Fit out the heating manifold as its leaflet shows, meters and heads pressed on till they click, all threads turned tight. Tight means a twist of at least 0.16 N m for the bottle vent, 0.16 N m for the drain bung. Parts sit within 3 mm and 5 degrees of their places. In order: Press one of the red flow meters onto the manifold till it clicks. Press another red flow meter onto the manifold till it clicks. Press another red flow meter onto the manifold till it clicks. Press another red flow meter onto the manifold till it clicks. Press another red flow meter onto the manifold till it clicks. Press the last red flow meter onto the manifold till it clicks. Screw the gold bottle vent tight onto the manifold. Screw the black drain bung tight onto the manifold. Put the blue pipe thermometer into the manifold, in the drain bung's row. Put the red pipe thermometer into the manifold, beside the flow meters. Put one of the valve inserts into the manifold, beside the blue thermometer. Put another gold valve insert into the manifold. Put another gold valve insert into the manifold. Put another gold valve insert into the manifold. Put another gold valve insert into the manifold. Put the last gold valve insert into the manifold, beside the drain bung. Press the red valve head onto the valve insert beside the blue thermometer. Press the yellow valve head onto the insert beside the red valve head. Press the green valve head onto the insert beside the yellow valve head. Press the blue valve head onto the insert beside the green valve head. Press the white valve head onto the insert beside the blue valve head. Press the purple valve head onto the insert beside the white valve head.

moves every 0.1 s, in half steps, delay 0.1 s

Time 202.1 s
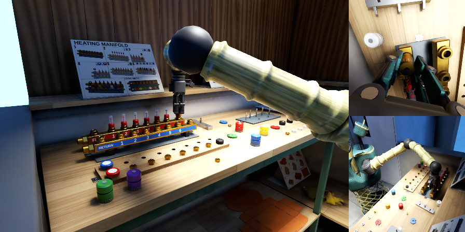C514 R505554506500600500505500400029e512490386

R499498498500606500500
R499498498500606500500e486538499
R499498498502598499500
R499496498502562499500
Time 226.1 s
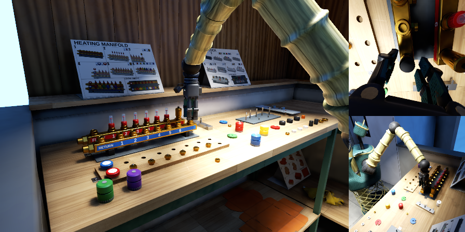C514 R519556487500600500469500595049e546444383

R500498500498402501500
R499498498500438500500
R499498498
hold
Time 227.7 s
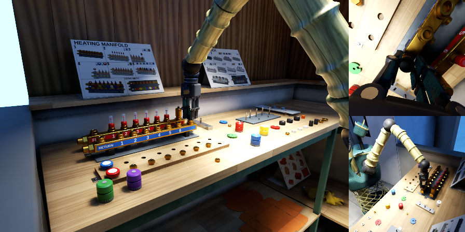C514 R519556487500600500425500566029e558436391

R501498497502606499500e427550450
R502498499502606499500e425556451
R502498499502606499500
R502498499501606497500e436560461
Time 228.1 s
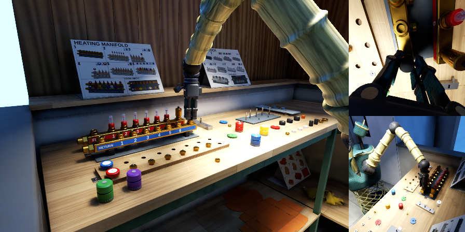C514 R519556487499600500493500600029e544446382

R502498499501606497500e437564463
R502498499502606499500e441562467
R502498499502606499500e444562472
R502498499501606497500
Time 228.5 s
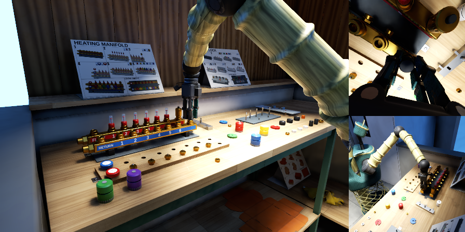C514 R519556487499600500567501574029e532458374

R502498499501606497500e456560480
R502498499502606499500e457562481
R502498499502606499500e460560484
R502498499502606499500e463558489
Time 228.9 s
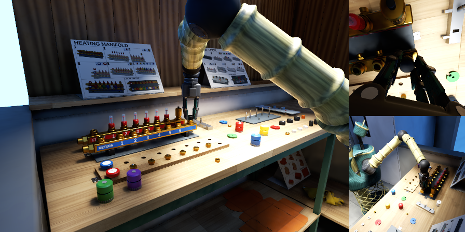C514 R519556487499600500600501504029e522470370

R502498499502606499500e466558490
R502498499502606499500e470556492
R502498499500606500500e474552495
R502498499499606498500
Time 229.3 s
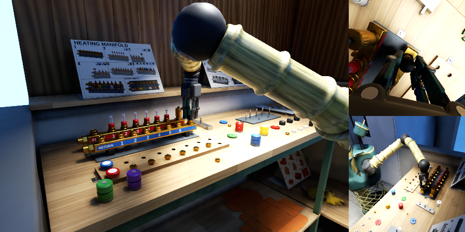C514 R519556487499600500573500431029e515482368

R502498499501606497500e477550497
R502498499502606499500e477552497
R502498499500606500500e479550500
R502498499500606500500
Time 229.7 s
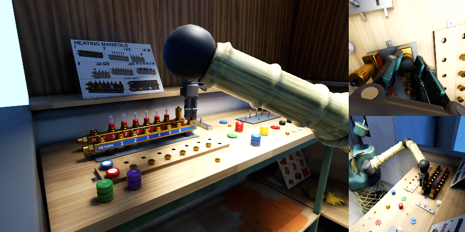C514 R519556487500600500502500400029e510493367

R502498499499606498500e484542500
R500498500500606500500e483546503
R500498500500606500500e486544504
R500496500500582500500
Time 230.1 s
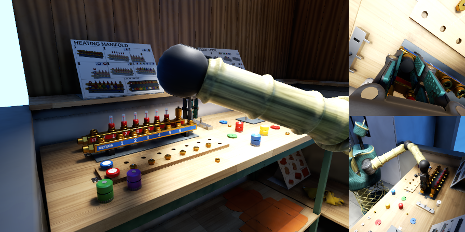C514 R519556487499600500430500429029e507502367

R500496500500540500500
hold
hold
R500496500500500500520
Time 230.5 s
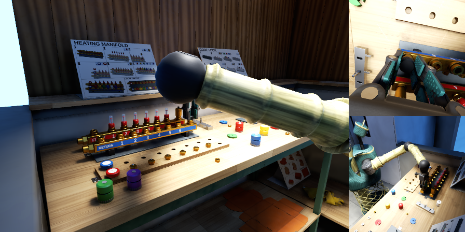C514 R519556487500600500413500451029e505506367

hold
hold
R502500499
R502502499500492500500
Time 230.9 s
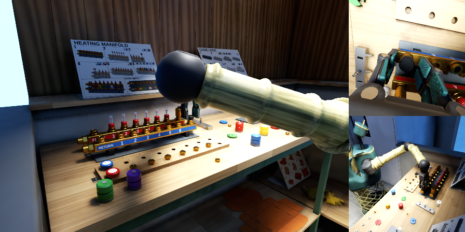C514 R519556487500600500413500451049e506506368

R502500499500456500500e502490496
R502498499500416500500
R499498498500398500500e511464496
R499498498500394500500
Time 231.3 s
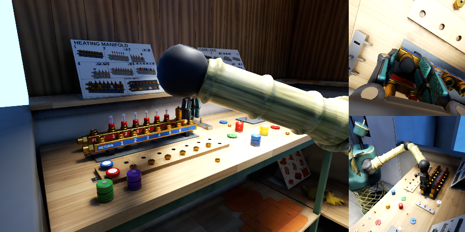C514 R519556487499600500440500420049e507502367

R499500498499394498500e515460498
R502498499500394500500e515462498
R502498499500394500500
R502498499500394500500e519454501
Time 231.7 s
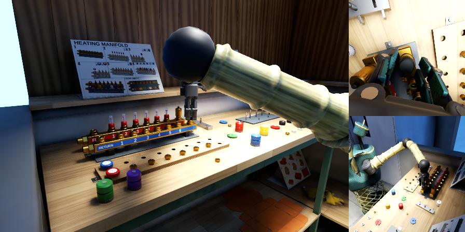C514 R519556487500600500516500401049e510494367

R502498499500394500500
R500500500500394500500e523454503
R500498500500394500500e524456505
R499498498500394500500
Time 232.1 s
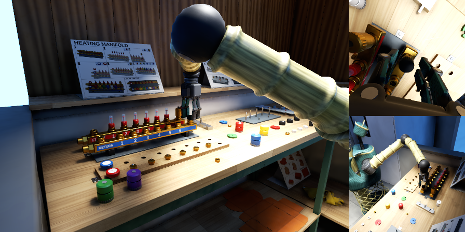C514 R519556487500600500582500443049e514483368

R499498498500394500500e529448506
R502498499500394500500
R499498498500394500500e534448510
R500498500500396500500
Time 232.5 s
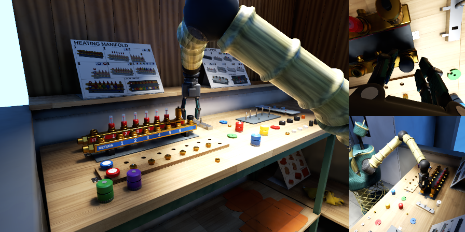C514 R519556487500600500598500519049e521472370

R502498499500396500500e540446516
R502498499500394500500e543446519
R499498498500394500500e547446521
R499498498500394500500
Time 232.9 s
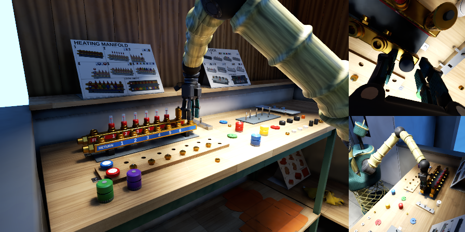C514 R519556487500600500555500583049e530460374

R502498499500394500500e555444531
R502498499500396500500
R500500500500396500500e559448537
R500498500498394501500e563450540
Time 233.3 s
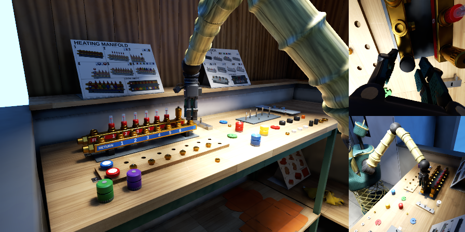C514 R519556487500600500479500598049e542448380

R500498500498394501500
R499498498500402500500e567458544
R501498497500440500500
R501498497500480500500
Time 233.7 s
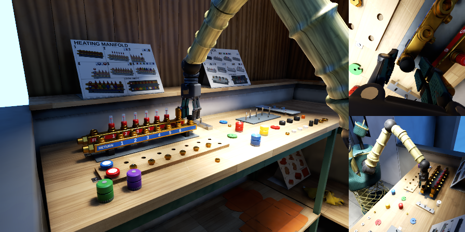C514 R519556487500600500419500558049e556438390

hold
R500500500
R500500500500500500460
R499500498500500500460
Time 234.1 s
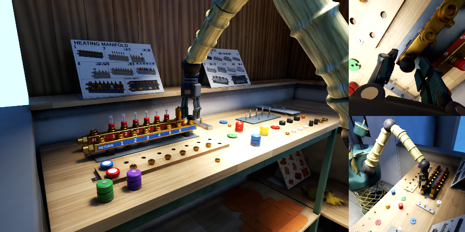C514 R519556487500600500417500555049e558437391

R499500498500500500460
R502500499500500500471
R502500499500508500500
R502500499500544500500e467518475
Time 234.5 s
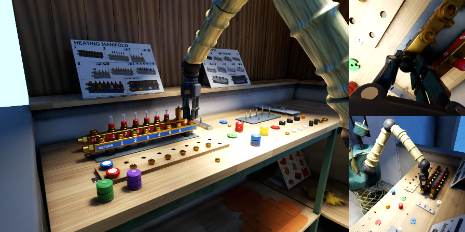C514 R519556487500600500417500556029e558437392

R502500499500584500500
R501500497502604499500e430548451
R502500499502608499500e426554448
R502500499502608499500e429558453
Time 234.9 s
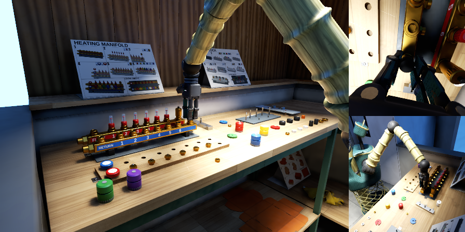C514 R519556487500600499464500593029e548443385

R502500499502606499500e435560459
R502498499501606497500
R502498499501608497500e441562467
R502498499502608499500e443564470
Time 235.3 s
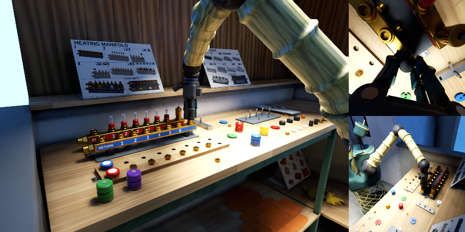C514 R519556487499600499542501591029e535454376

R502498499501606497500
R502498499501606497500e453560479
R502498499502606499500e454564481
R502498499502606499500
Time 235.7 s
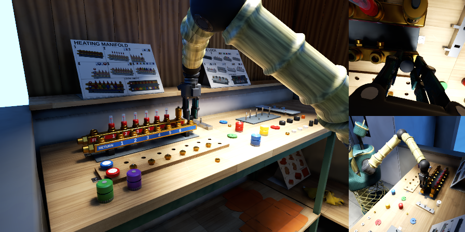C514 R519556487499600500594501533029e524467371

R502498499502606499500e464558486
R502498499501606497500e465560488
R501498497501606497500e467558491
R502498499501606497500e471556494
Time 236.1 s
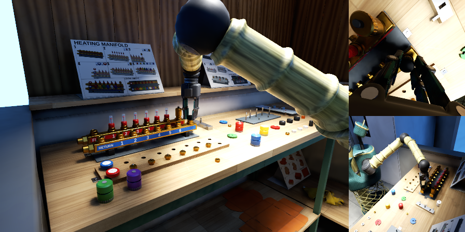C514 R519556487499600500590501456029e517479368

R502498499501606497500e473554497
R502498499500604500500e476552498
R502498499500606500500
R502498499499606498500e481546499
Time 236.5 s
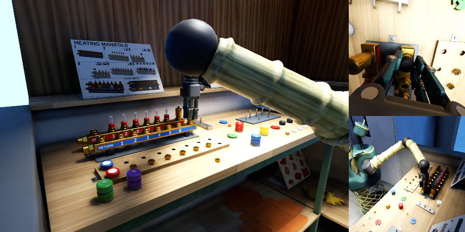C514 R519556487499600500531500405029e511490367

R500498500500606500500
R500498500499606498500e482546501
R500498500500606500500
R500498500500606500500e486544504
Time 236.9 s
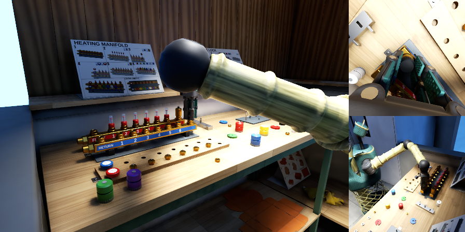C514 R519556487500600500454500411029e507500367

R500498500500598500500
R500498500500562500500
hold
hold
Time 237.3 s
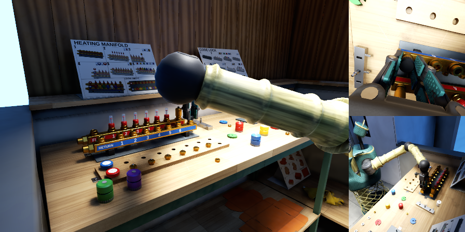C514 R519557487500600500413500451029e505506368

R500498500500500500500
R500498500500500500521
hold
hold
hold
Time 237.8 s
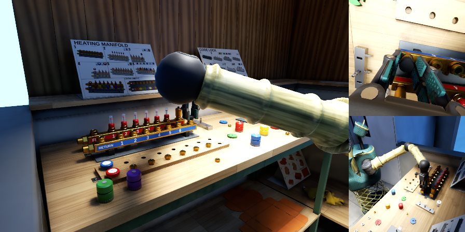C514 R519556487500600500413500451045e505506368

R502500499500492500500e498506497
R502500499500456500500e502494499
R499500498500416500500
R501498497500398500500e513458495
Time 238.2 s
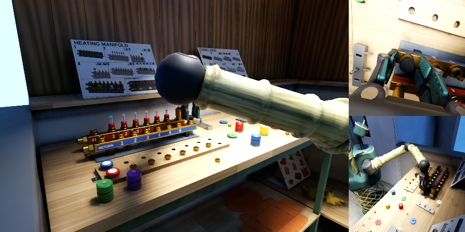C514 R519557487500600500421500439050e505506368

R501496497500394500500e512462497
R500498500500394500500e513462499
R500500500500394500500
R502498499500394500500e518458499
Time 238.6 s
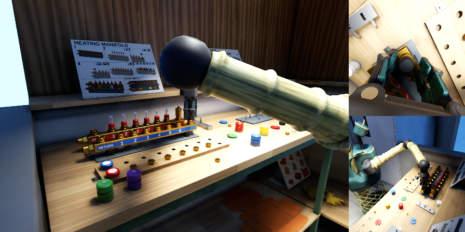C514 R519556487500600500487500401050e508497367

R502496499500396500500
R499498498500394500500e519456501
R500498500500394500500
R502500499500396500500e523454503
